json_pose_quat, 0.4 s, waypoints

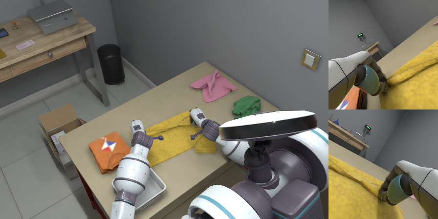R 708 -287 38, 45 -19 -88, 81 -33 48, 0, tips 18 49 152, 28 59 154, 5 63 155. L 841 -3 32, 35 -12 -93, -88 30 -37, 0, tips 20 -45 154, 28 -63 155, 7 -61 154. Base. Camera -140 536 1307, 57 -42 -70, -63 -77 -5
{"right": {"position": [0.708, -0.287, 0.038], "rotation": [0.208, 0.805, 0.538, 0.139], "gripper": 0.000, "thumb": [0.018, 0.049, 0.152], "index": [0.028, 0.059, 0.154], "middle": [0.005, 0.063, 0.155]}, "left": {"position": [0.841, -0.003, 0.032], "rotation": [0.107, -0.571, 0.799, -0.155], "gripper": 0.000, "thumb": [0.020, -0.045, 0.154], "index": [0.028, -0.063, 0.155], "middle": [0.007, -0.061, 0.154]}, "base": [0.000, 0.000, 0.000]}

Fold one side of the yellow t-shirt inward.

{"right": {"position": [0.706, -0.287, 0.038], "rotation": [0.171, 0.809, 0.549, 0.117], "thumb": [0.022, 0.045, 0.151], "index": [0.029, 0.070, 0.155], "middle": [0.006, 0.075, 0.155]}, "left": {"position": [0.840, -0.002, 0.033], "rotation": [0.090, -0.582, 0.798, -0.129], "thumb": [0.022, -0.046, 0.151], "index": [0.029, -0.071, 0.155], "middle": [0.006, -0.073, 0.154]}}
